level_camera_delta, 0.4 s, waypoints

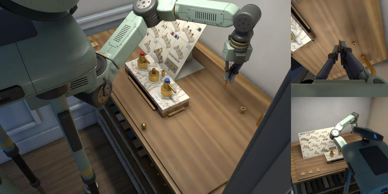R 319 655 717, 1 100 0, 100 -1 0, 4. Base. Camera 838, 0 73 68, 100 0 0

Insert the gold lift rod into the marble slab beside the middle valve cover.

R349481577500500501496 B500500500
